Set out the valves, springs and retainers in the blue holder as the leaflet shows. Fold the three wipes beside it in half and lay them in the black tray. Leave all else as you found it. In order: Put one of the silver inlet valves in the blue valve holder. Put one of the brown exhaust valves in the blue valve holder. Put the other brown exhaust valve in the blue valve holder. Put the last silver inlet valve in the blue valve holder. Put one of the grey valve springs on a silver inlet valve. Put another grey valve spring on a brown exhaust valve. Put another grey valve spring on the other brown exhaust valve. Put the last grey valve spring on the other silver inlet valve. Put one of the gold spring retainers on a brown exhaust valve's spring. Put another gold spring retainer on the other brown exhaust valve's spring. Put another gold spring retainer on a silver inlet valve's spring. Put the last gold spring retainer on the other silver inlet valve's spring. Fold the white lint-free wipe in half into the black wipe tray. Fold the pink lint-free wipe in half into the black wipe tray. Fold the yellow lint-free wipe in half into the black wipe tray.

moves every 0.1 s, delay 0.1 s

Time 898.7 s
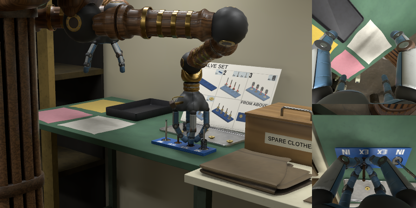C512 R526628705500600500494500600019t500481678i518500679m500520679r480500679e543520610 L437575812500600500575500434196t500610679i610500679m500390679r390500679e457516711

Rt500504498i494500497m500494497r506500497
Rt500501500i500501500m499500500r500500501
Rt500499500i501500500m500501500r499500500
Rt500498500i501500500m500502500r499500500
Rt500498499i502500499m500502499r498500499
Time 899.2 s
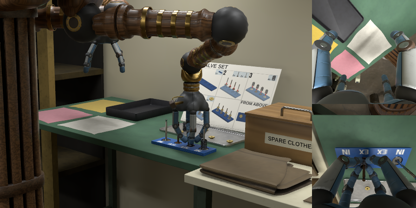C512 R526628705500600500494500600022t500480679i520501679m500522679r478500680e543520610 L437575812500600500575500434196t500610679i610500679m500390679r390500679e457516711

Rt500497499i503500499m500502499r497500499
Rt500493500i509500500m500507500r493500500
Rr494500500
Rt500495501
hold
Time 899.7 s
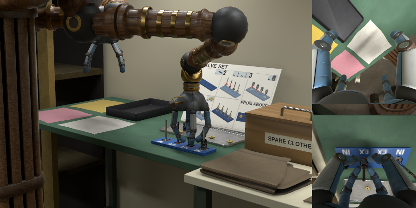C512 R526628705500600500494500600037t500472679i529500679m500529679r471500679e543520610 L437575812500600500575500434196t500610679i610500679m500390679r390500679e457516711

hold
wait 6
R498495500
R498490500
R499482500
R499476500
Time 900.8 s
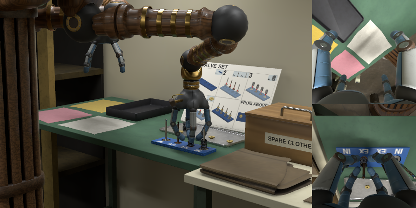C512 R526625705500600500494500600038t500471679i529500679m500529679r471500679e543518610 L437575812500600500575500434196t500610679i610500679m500390679r390500679e457516711

R498473500
R498472500e498483498
R499472500e498481498
R499473502e499484500
R499478510e502489509
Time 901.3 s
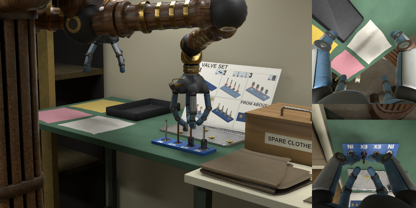C512 R526608706500600500494500600038t500471679i529500679m500529679r471500679e541507608 L437575812500600500575500434196t500610679i610500679m500390679r390500679e457515711

R498485520e506495518
R498492531e509501532
R499496539e511506539
R498499542e510508541
R497499542e508505541
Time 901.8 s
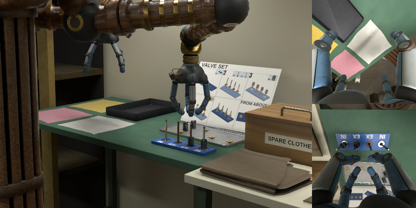C512 R527604723500600499494501600038t500471679i529500679m500529679r471500679e546507625 L437575813500600500575500434196t500610679i610500679m500390679r390500679e457515711

R497500541e505505543
R498500540
R497502538
R498505534
R498509531
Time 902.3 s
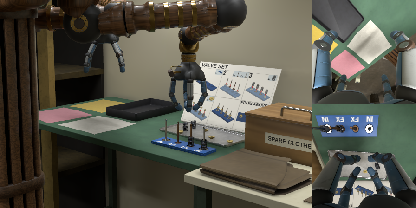C512 R526605743499600499494501600038t500471679i529500679m500529679r471500679e548509644 L437575812500600500575500434196t500610679i610500679m500390679r390500679e457516711

R498511529
R498512528e498509528
R498513527
R498513527
R498513526
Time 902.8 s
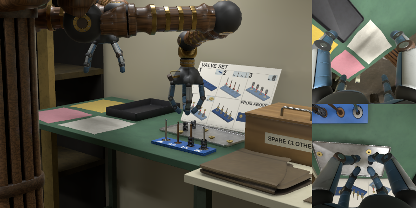C512 R526613760499600499494501600038t500471679i529500679m500529679r471500679e547515660 L437575812500600500575500434196t500610679i610500679m500390679r390500679e457516711

R499514522
R498515516
R498516509
R499516504e498509507
R498517501
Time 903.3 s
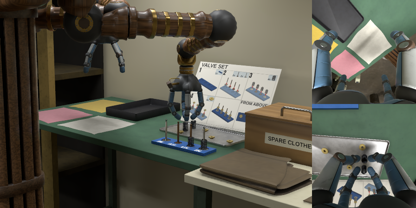C512 R526623769500600499494501600038t500471679i529500679m500529679r471500679e545523671 L437575812500600500575500434196t500610679i610500679m500390679r390500679e457516711

R499517500
R499514500
R498509500
R498504500
hold
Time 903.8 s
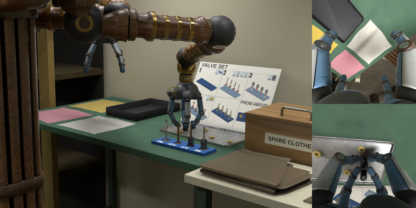C512 R526630769500600500494500600038t500471679i529500679m500529679r471500679e545527672 L437575812500600500575500434196t500610679i610500679m500390679r390500679e457516711

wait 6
Rt500503500i497500500m500498500r502500500
Rt500505500i494500500m500495500r505500500
Rt500505500
Rt500505500i494500500m500495500r505500500
Rt500505500i494500500m500495500r505500500
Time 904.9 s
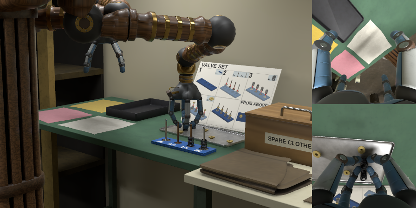C512 R526630769500600500494500600028t500477679i523500679m500524679r476500679e545527672 L437575812500600500575500434196t500610679i610500679m500390679r390500679e457516711

Rt500505500i494500500m500495500r505500500
Rt500506500i494500500m500495500r505500500
Rt500503500i498500499m500494500r506500500
Rt500503498i495500497m500496498r504500498
Rt500506496i490500494m500491495r509500495
